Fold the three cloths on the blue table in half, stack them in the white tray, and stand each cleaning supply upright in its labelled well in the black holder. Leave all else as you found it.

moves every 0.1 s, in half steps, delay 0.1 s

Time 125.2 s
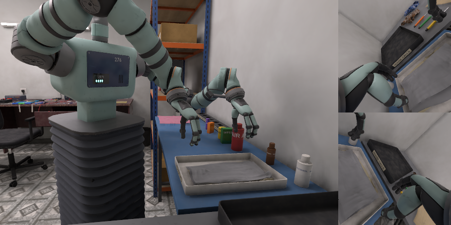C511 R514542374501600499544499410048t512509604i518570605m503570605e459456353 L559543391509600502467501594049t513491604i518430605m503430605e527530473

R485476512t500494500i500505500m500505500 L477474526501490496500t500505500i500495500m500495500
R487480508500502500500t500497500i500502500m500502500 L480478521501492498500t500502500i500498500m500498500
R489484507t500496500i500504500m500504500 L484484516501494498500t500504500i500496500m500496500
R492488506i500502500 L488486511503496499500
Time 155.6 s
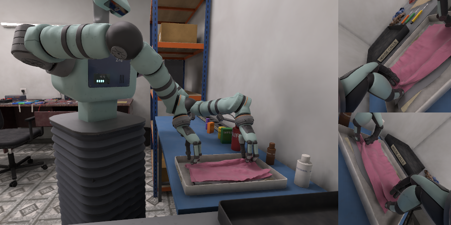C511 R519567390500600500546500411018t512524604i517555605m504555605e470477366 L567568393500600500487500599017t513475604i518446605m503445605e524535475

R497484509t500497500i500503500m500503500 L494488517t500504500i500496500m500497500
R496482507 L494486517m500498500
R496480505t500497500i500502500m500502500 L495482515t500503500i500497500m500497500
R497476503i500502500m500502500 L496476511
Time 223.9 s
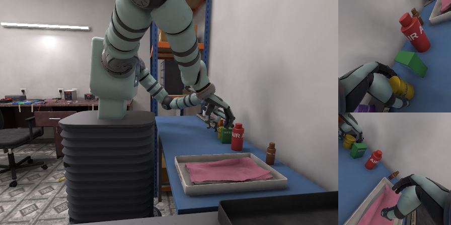C511 R542540397500600500600500508049t512509604i518570605m504570605e488456339 L570566470500600501405500530055t513495605i518427605m503428605e498539529

Lt500496500i500505500m500505500
Lt500496500m500505500
Lt500496500i500505500m500505500
Lt500496500i500505500m500505500
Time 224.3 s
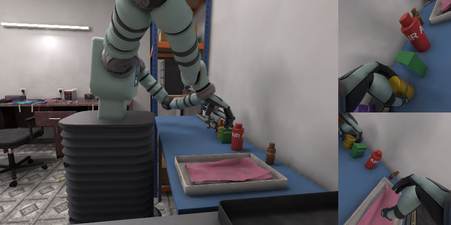C511 R542540397500600500600500508049t512509604i518570605m504570605e488456339 L570566470500600501405500530046t513491605i518432606m503433605e498539529

Lt500496500i500505500m500505500
Lt500496500i500506500m500505500
Lt500501500i500506500m500502500
Lt499500500i500501500m500501500
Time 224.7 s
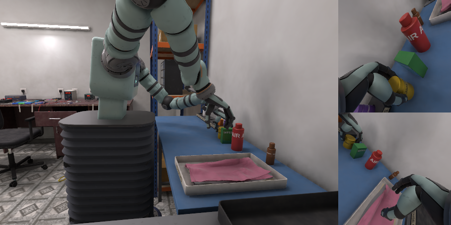C511 R542540397500600500600500508049t512509604i518570605m504570605e488456339 L570566470500600501405500530038t513488605i518438606m503438606e498539529

Lt500493499i499503499m500501499
Lt501487498i499505499m500503499
Lt501484497i499508498m500505498
Lt501486498
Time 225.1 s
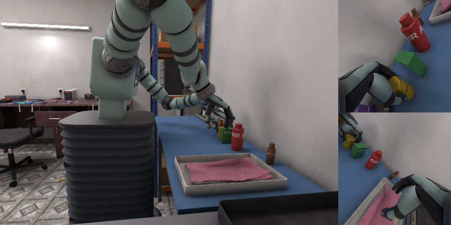C511 R542540397500600500600500508049t512509604i518570605m504570605e488456339 L570566470500600501405500530036t513487604i518438605m503438605e498539529

Lt501486498i500510498m500507499
hold
Lm501506499
hold
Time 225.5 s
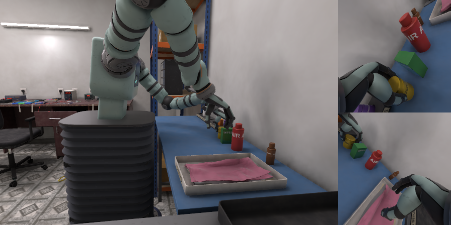C511 R542540397500600500600500508049t512509604i518570605m504570605e488456339 L570566470500600501405500530035t513487604i518439605m503439605e498539529

hold
L499490502
L499482502
L497476501
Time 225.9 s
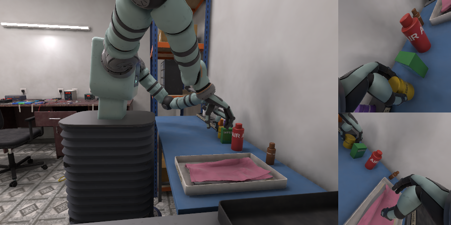C511 R542540397500600500600500508049t512509604i518570605m504570605e488456339 L570565470500600501405500530035t513487604i518439605m504439605e498538529

L497476501
L497474501
L497472501
L497472503
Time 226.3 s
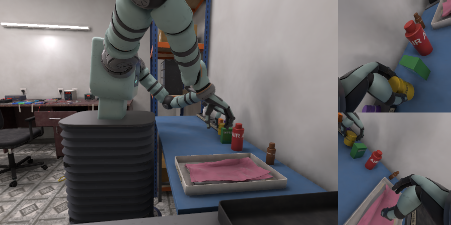C511 R542540397500600500600500508049t512509604i518570605m504570605e488456339 L570560470500600500405500530035t513487604i518439605m504439605e499537529

L498474506
L498472512500498500500
L497468520500496500500
L498466537500494500500
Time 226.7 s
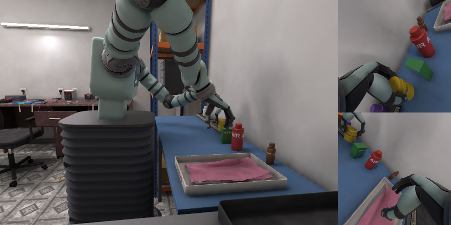C511 R542540397500600500600500508049t512509604i518570605m504570605e488456339 L570555472500600501404500529035t513487604i518439605m504439605e500536529

L498468550500492500500
L498470563500490500500
L497474571500488500500
L499480571500488500500e491496539
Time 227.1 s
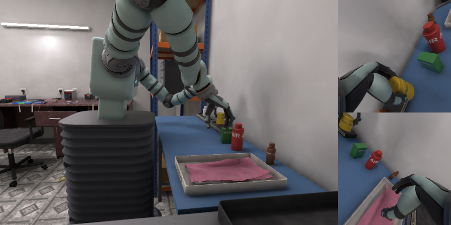C511 R542540397500600500600500508049t512509604i518570605m504570605e488456339 L570549483500600500403500523035t513487604i518439605m504439605e499536534

L502486570500488500500e491494539
L502492570500488500500
L503494573500488500500
L505494573500488500500
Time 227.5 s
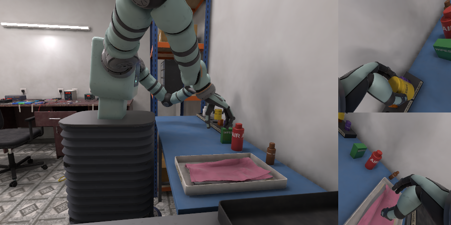C511 R542540397500600500600500508049t512509604i518570605m504570605e488456339 L571547499500600500401500514035t513487604i518439605m504439605e497536543

L507496572500488500500
L507496568503490499500
L508496564503490499500
L508500558500490500500
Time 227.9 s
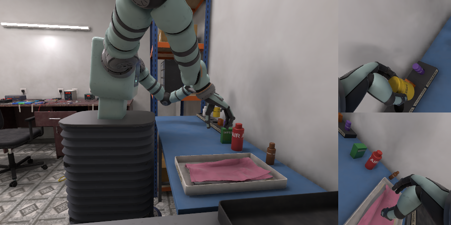C511 R542540397500600500600500508049t512509604i518570605m504570605e488456339 L574546514500600500400500505035t513487604i518439605m504439605e494535550

L510504552500492500500
L511510550500492500500
L510516546500492500500
L507520536
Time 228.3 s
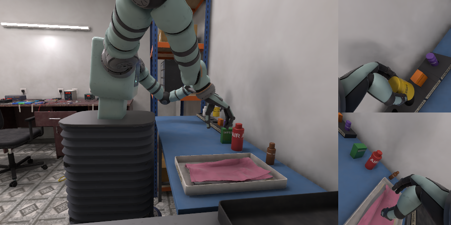C511 R542540397500600500600500508049t512509604i518570605m504570605e488456339 L577549527500600500400500498035t513487604i518439605m504439605e491534555

L506520525501496498500
L503518516
L499516508
L499514504
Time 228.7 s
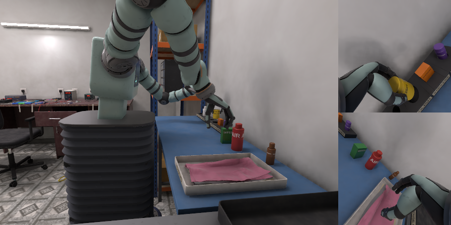C511 R542540397500600500600500508049t512509604i518570605m504570605e488456339 L578554531500600500400500496035t513487604i518439605m504439605e490534556

L498510499
L498510499
L497510501
L497504501
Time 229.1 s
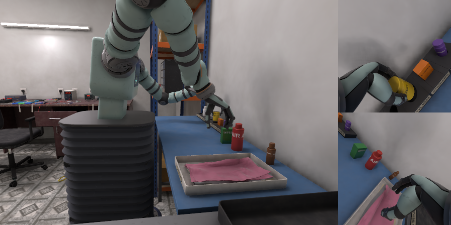C511 R542540397500600500600500508049t512509604i518570605m504570605e488456339 L578557531500600500400500496035t513487604i518439605m504439605e489535556

hold
L498498499
hold
hold
hold
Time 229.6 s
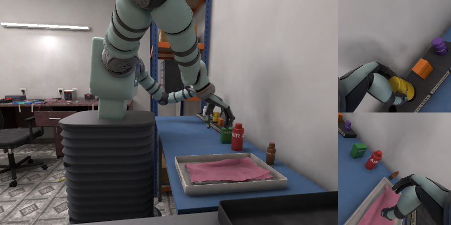C511 R542540397500600500600500508049t512509604i518570605m504570605e488456339 L578558531500600500400500496035t513487604i518439605m504439605e489535556

L497498501
L497500503
L497502501
L497502501
L497502501
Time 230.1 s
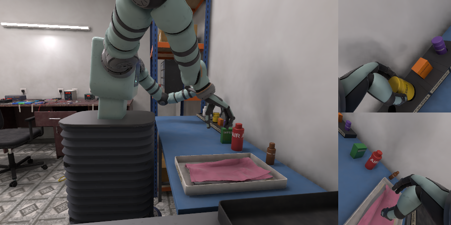C511 R542540397500600500600500508049t512509604i518570605m504570605e488456339 L578559531500600500400500496035t513487604i518439605m504439605e488536556

L497504501
L498504499
L498502499
L498500499
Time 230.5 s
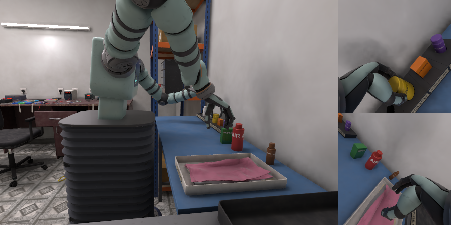C511 R542540397500600500600500508049t512509604i518570605m504570605e488456339 L578560531500600500400500496035t513487604i518439605m504439605e488536556

hold
hold
L497502501
L497508501
L498512499
